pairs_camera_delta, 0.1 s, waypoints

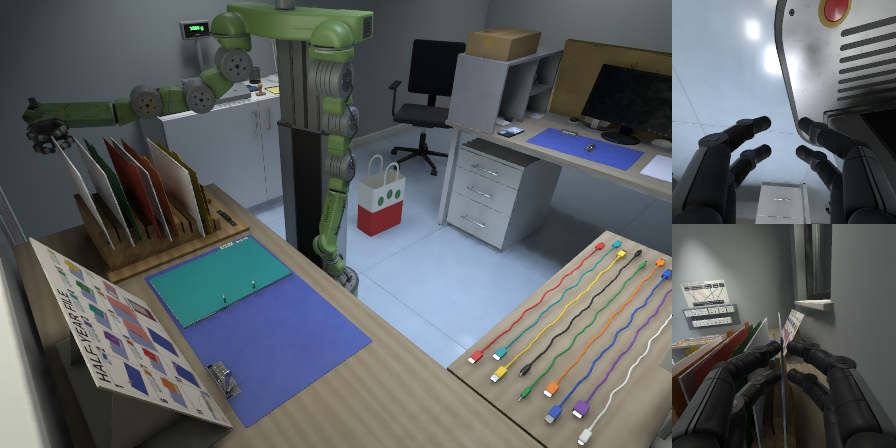R -764 -220 1120, 60 45 -66, -80 39 -46, 6, tips 18 -11 147, 18 11 146, -18 11 146, -18 -11 146. L 21 241 1767, 25 65 71, -71 -37 59, 29, tips 18 23 146, 18 -22 147, -18 -22 147, -18 22 147. Base. Camera 1576, 1 -84 -55

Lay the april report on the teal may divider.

R: position x=+6 y=+4 z=-4 grip=+1 thumb thumb_x=+0 thumb_y=+0 thumb_z=+0 index index_x=+0 index_y=+0 index_z=+0 middle middle_x=+0 middle_y=+0 middle_z=+0 ring ring_x=+0 ring_y=+0 ring_z=+0 | L: position x=+1 y=+0 z=+1 rotation rx=+0.1 ry=+0.6 rz=+0.0 grip=+1 thumb thumb_x=+0 thumb_y=+0 thumb_z=+1 index index_x=+0 index_y=-1 index_z=+0 middle middle_x=+0 middle_y=-1 middle_z=+0 ring ring_x=+0 ring_y=+1 ring_z=+0 | base forward=+0 left=-1 turn_left=+0.0
